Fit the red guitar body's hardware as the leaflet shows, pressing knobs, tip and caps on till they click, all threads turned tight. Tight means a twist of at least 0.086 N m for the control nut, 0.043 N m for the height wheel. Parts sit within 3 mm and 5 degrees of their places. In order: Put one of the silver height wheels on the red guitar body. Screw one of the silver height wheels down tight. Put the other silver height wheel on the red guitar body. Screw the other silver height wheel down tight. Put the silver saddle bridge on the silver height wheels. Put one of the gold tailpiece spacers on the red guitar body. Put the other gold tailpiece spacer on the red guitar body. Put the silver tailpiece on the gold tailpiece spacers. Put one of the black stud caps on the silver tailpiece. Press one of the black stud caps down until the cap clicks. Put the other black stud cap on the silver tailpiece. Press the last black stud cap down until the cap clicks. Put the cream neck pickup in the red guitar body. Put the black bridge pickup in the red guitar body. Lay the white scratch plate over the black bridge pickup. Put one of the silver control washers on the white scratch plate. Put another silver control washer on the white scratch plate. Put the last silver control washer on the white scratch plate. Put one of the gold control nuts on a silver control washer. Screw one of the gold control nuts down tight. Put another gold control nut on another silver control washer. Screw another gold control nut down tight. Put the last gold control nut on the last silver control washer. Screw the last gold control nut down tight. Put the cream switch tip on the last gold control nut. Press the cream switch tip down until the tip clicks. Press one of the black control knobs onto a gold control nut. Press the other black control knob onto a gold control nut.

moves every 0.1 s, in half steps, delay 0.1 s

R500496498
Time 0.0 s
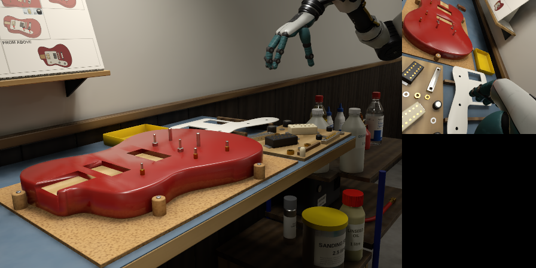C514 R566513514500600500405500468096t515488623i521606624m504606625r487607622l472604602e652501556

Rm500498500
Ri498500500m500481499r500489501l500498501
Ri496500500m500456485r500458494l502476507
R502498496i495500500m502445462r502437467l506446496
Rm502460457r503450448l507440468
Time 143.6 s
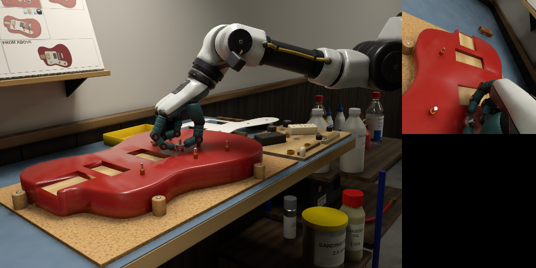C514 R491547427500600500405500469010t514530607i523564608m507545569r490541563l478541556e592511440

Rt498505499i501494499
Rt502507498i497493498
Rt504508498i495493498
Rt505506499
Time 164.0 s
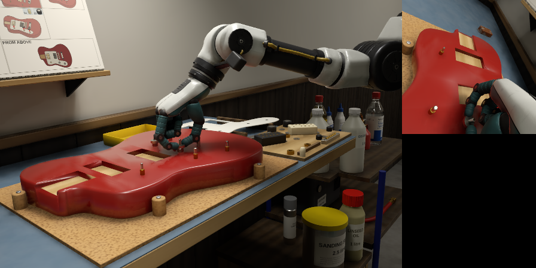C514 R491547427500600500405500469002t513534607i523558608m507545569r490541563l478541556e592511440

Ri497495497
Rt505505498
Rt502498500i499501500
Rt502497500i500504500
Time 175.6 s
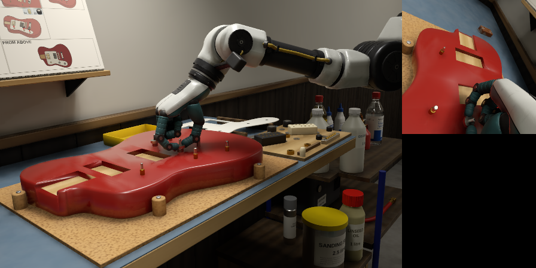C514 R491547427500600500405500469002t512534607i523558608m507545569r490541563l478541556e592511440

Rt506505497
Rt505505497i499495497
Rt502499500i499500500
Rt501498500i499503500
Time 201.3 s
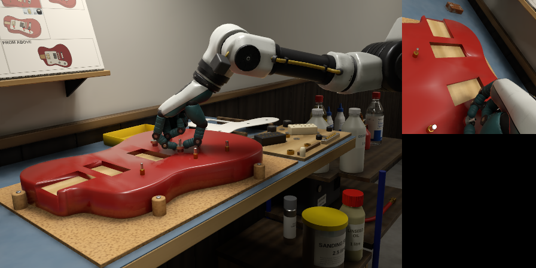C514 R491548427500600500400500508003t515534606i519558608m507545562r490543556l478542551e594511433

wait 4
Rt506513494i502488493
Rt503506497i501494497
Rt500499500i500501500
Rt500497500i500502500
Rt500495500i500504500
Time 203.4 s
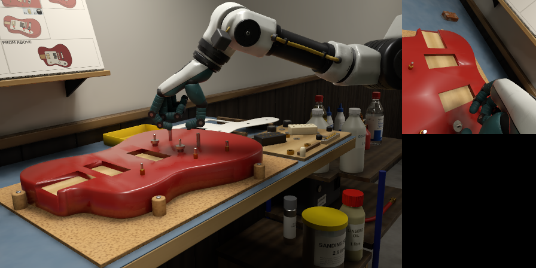C514 R491536427500600500400500507013t517527606i517567608m506543574r490540566l479539560e592509432

R502482498
hold
R502496498
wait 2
Ri500500501
Rt501496506i499506508m500500507
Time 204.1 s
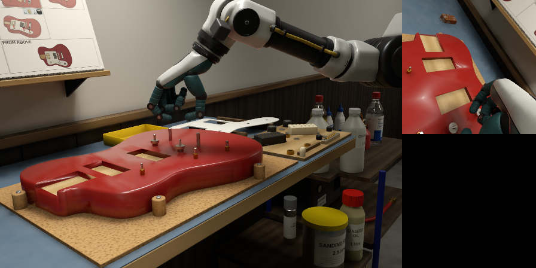C514 R491534427500600500400500507013t517527606i517567608m506543574r490540566l479539560e592509432

Rt501485515i499518515m499504524
Rt500471517i501531515m499535546
Rt500468510i505527508m500559542
Rt497476502i505515501m501555523
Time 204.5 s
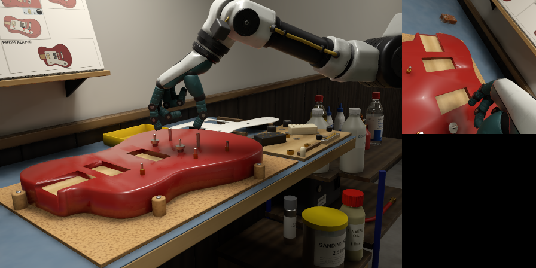C514 R491534427500600500400500507057t518505624i517594626m505561614r490540566l479539560e592509432

Ri505507498m501529503
Rm501511499
Ri502503499
Rt500506501i501497501m500496500
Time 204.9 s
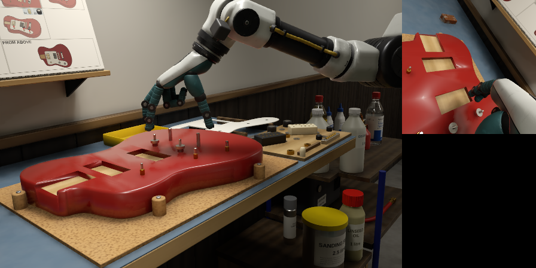C514 R491534427500600500400500507096t515488623i523605624m506606625r490540566l479539560e592509432

R506496501500498500500t500517501i501483501m500488500
R510496501500494500500i500484501m500488500
R517496506500488502500t499513500i500488500m500488500
R525498509500482500500t499514500i500488500m500488500
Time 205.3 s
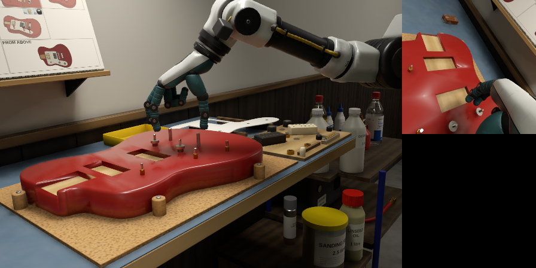C514 R493534428500600500400500503070t515505624i524589625m506592625r490540566l479539560e593510433

R533498514500476500500t500515500i500488500m500488500
R540496519500470500500t500514500i500488500m500488500
R548496522500464500500t500510500i500488500m500488500
R550496522500460500500t500509500i500489500m500488500
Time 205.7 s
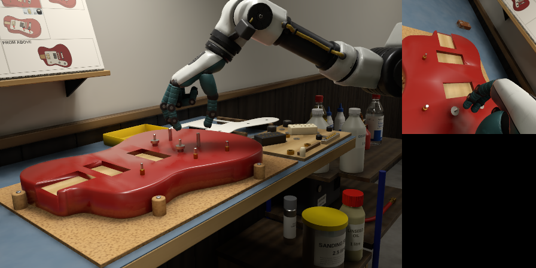C514 R500534432500600500402500482038t515522624i524573625m506576625r490540566l479539560e598515440

R550496522500460500500t500502500i500495500m500490500
R550496522500460500500t500503500i500497500m500495500
R552498522500460498500t500501500i500498500m500499500
R551498524500462498500t501510498i499493499m500497499r500500499l500500498
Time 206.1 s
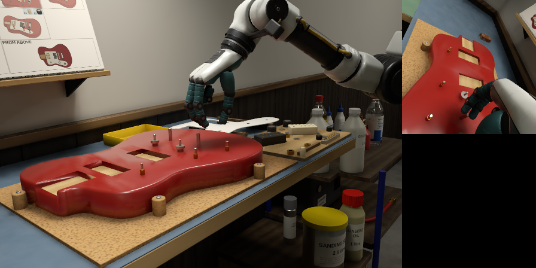C514 R509534436499600500409499458027t515526624i524567625m506567625r490540566l479539560e602519449

R551496524500462500500t500503499i500498499m500498499r500500501l500499500
R551496524500460500500t500499500i500501500m500499500r500500501
R550496522498460498500t500496501l500500501
R549498524498460498500t500498501
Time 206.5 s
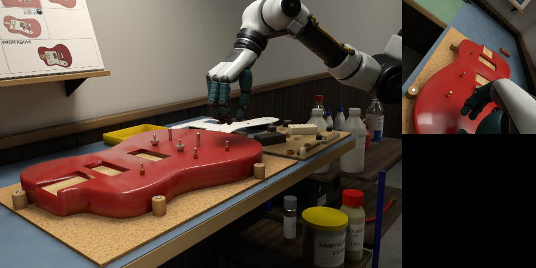C514 R521534442499600501427500432022t515528624i524565625m506566625r490540566l478539560e608520467

R549498524500460498500
R550498522500462500500
R550498522498462500500
R549498524498462498500
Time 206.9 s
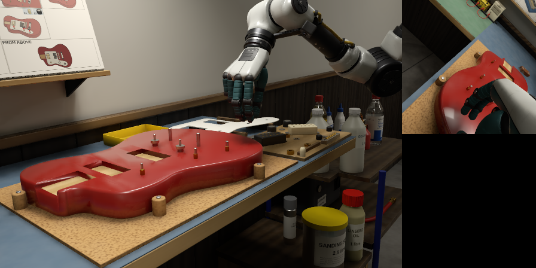C514 R531534446499600500449500414023t515528624i524565625m506566625r490540566l478539560e613516484

R549498524500462498500
R549500524500460498500
R550500522500460500500
R548500522498462500500
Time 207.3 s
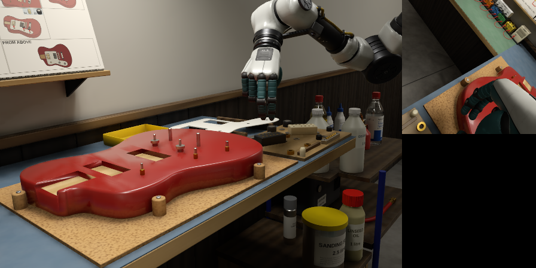C514 R541535452499600501475500403023t515528624i524565625m506566625r490540566l478539560e617509498

R548502522498462498500
R549502524500460498500
R549504524500460500500
R550504522500460500500
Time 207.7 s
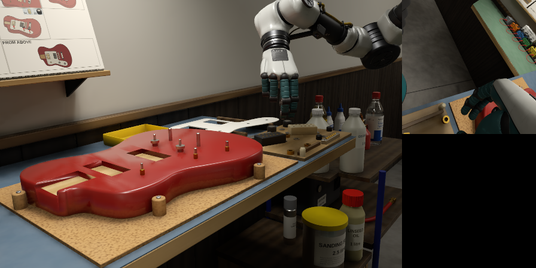C514 R551536457499600500503500400023t515528624i524565625m506566625r490540566l478539560e620501509

R548504522500462498500
R548506522500462498500
R548508522500462498500
R548508522500460500500
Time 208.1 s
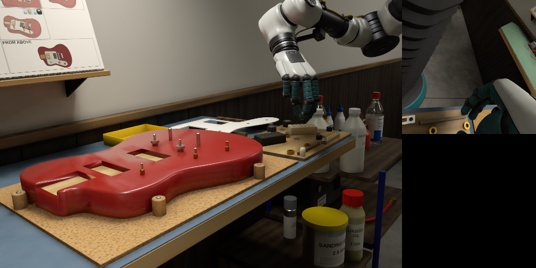C514 R561537462499600500530500405023t515528624i524565625m506566625r490540566l478539560e623494515

R546510522500460500500
R546512522500460498500
R542516519502464498500
R538518517502466498500
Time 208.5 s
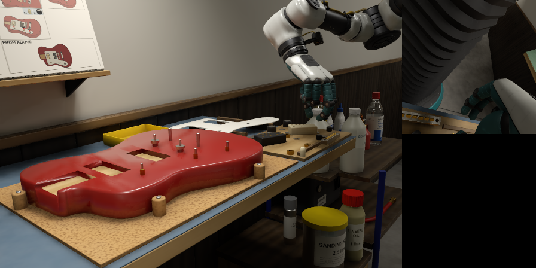C514 R570540466499600500553500415023t515528624i524565625m506566625r490540566l478539560e625491518

R531520514500470500500
R525522511500474500500
R517522506500478500500
R512522503500480498500
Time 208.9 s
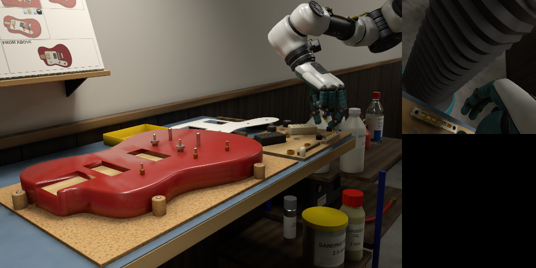C514 R576545469499600500570500429023t515528624i524565625m506566625r490540566l478539560e628495516

R504518500502484500500
R502512498502488500500
R500504498
R500500498
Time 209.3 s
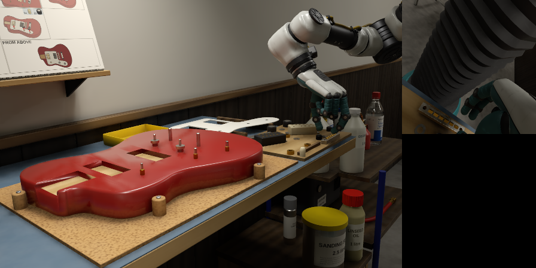C514 R577548469499600500576500435023t515528624i524565625m506566625r490540566l478539560e629501512

hold
hold
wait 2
R499498496
hold
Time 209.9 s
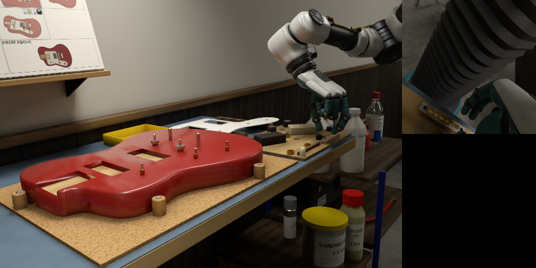C514 R577549469499600500576500435023t515528624i524565625m506566625r490540566l478539560e628501511

R498498498
hold
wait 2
R500500498
R498502498
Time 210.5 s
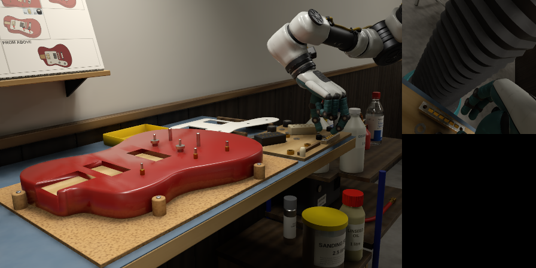C514 R576549469499600500576500435023t515528624i524565625m506566625r490540566l478539560e628502511

R498504498500498500500
R498504498
R498506498
R498506498
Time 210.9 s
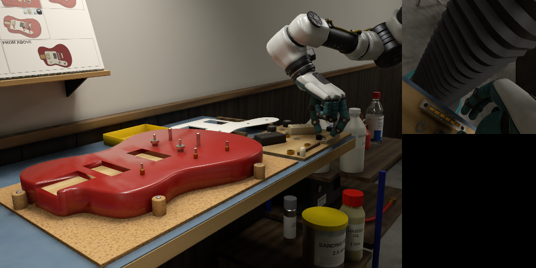C514 R576550469500600500577500436023t515528624i524565625m506566625r490540566l478539560e628503509

R500508498
R500508498
R500510498
R500510498
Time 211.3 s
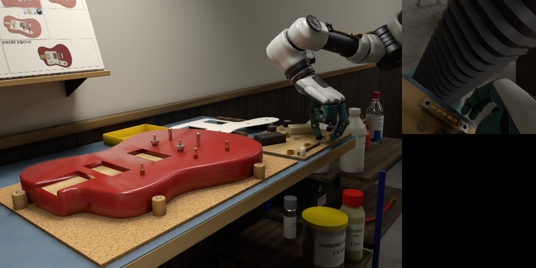C514 R576552469499600500577500436023t515528624i524565625m506566625r490540566l478539560e629505507

R500508498
R500508498
R500508498
R500510498
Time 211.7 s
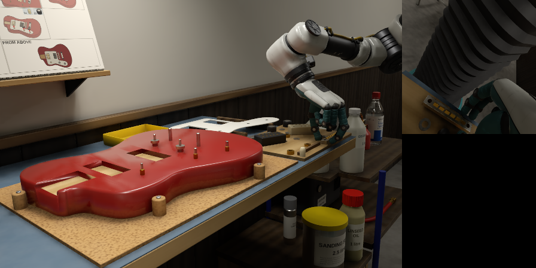C514 R576555469500600500577500436023t515528624i524565625m506566625r490540566l478539560e630507506

R500508498
R500496498
hold
R500498498
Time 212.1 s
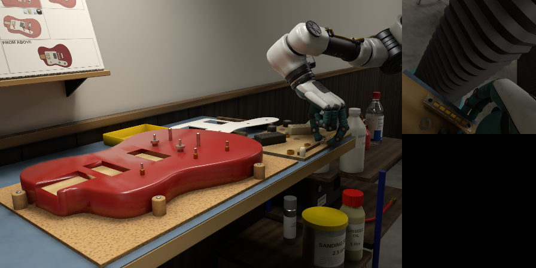C514 R576555469499600500577501436023t515528624i524565625m506566625r490540566l478539560e630507506

hold
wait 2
Rt500506500i500496500m500495500
hold
Ri500495500m500495500
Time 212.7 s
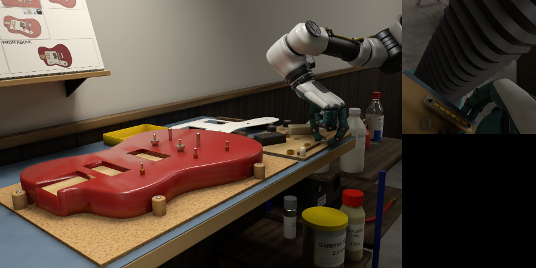C514 R576555469499600500577501436020t515528625i524564625m506564625r490540566l478539560e630507506

Rt500507499i500495500m500495500
Rt500507499i500495500m500495500
Rt500506500i500495500m500495500
Rt500506498i500498499m500499499r500500499
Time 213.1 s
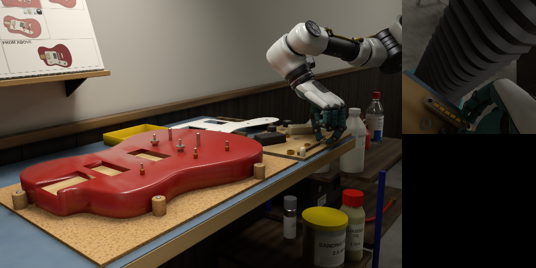C514 R576555469499600500577501436011t515532625i524559626m506559626r490540566l478539560e630507506

Rt501512496i499496498m500496497r500500497l501500498
Rt502519493i498493497m500494496
Rm499493496r500500497l501500497
Ri498491497m499492497r500500497
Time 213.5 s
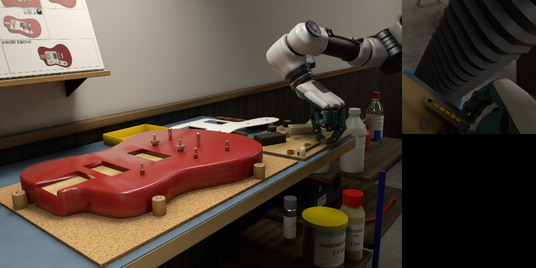C514 R576555469499600500577501436009t515534624i523558625m507559625r490540564l479539558e630507506

Rr500500497l501500497
Rr500500497
Rr500500497l500500498
Ri499492497l500500498
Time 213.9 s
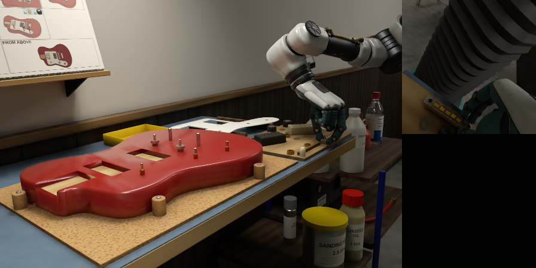C514 R576555469499600500577501436009t515534624i523558625m506558625r491540561l480539555e630507506

R500496498r500501497l500500498
R500490498
R500480498
R500466498r499501499l500501499
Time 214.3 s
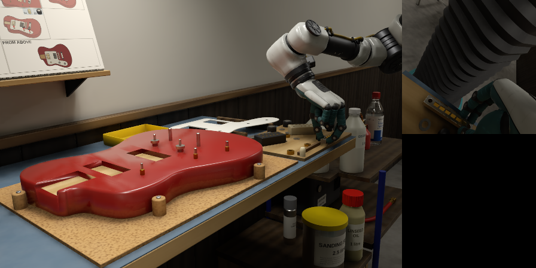C514 R576553469499600500577501436009t515534624i523558625m506558625r491541557l479539553e629506507

R500454496
R497450496500508500500
R495452495500514498500r500502499l500501499
R489456495500518498500
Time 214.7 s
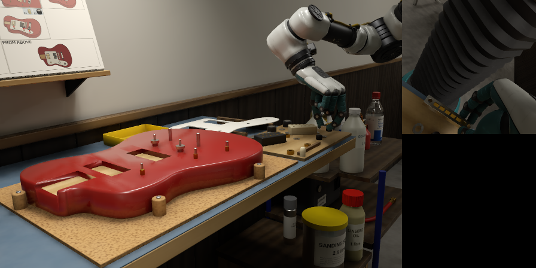C514 R576544469500600500574500432009t515534624i523558625m506558625r490542556l478540552e627497514

R483458492500518500500
R477462491500518500500
R473464489498518500500
R465468486498520500500
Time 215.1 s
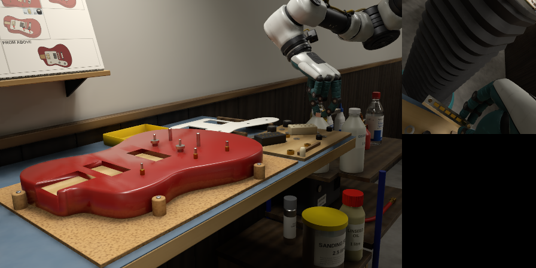C514 R571536468500600500564500423009t515534624i523558625m506558625r490543556l478541551e623490518

R460470485500520500500
R454474482500522500500
R450478480500524500500
R444480477500526500500
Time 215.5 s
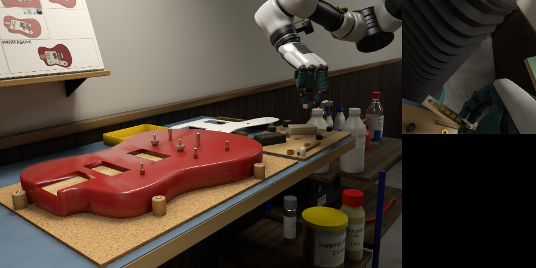C514 R562531465500600500551500414009t515534624i523558625m506558625r490543556l478541551e618494514

R440482477502528500500
R432486476502530502500
R429488473500530502500
R423490470500534500500
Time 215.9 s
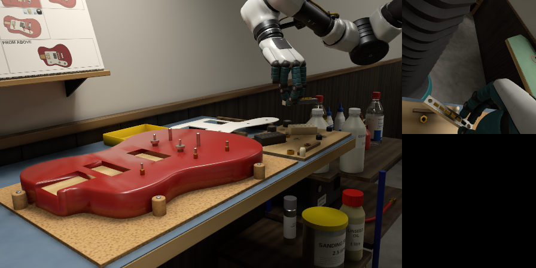C514 R548529460500600500533500405009t515534624i523558625m506558625r490543556l478541551e610502503

R417494470502536500500
R413496467502538502500
R409496467500540502500
R407496467500540502500
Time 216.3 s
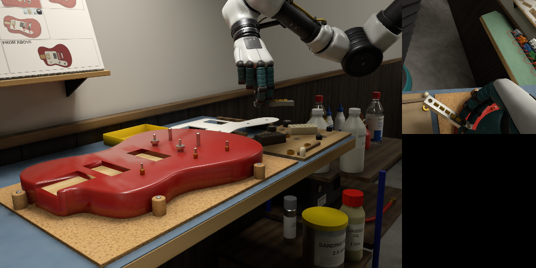C514 R530528454500600500506500400009t515534624i523558625m506558625r490543556l478541551e599506487

R409496467502540502500
R409496467502540502500
R411496469502540502500
R409498469502540502500
